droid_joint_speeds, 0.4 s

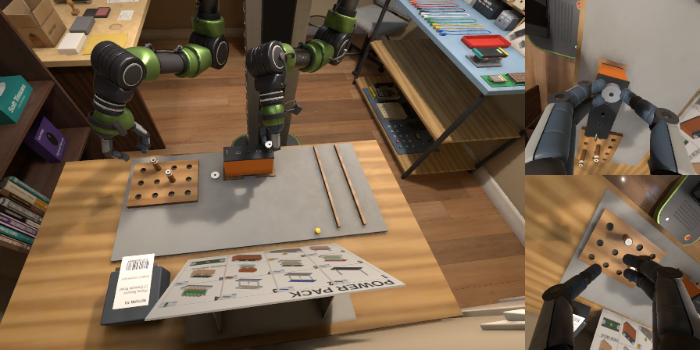R joints 31 4 113 -13 -79 -162, 457 -478 163, -1 0 -100, -63 78 0, 30, tips 0 -24 146, 12 23 147, -12 23 147. L joints -48 10 101 -33 -88 -127, 443 -93 139, 0 0 -100, 98 18 0, 19, tips 0 19 145, 12 -18 146, -12 -17 146. Torso joints 693. Base. Camera 906 -189 688, -54 9 -84, 12 99 3

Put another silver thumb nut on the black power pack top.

[0.00, 0.00, 0.00, 0.00, 0.00, 0.00, 0.76, 0.000, 0.000, 0.000, 0.000, 0.000, 0.000, 0.000, 0.000, 0.000, 0.00, -0.01, -0.03, 0.00, 0.03, 0.02, 0.97, 0.000, 0.000, 0.000, 0.000, 0.000, 0.000, 0.000, 0.000, 0.000, 0.000, 0.000, 0.000, 0.000]
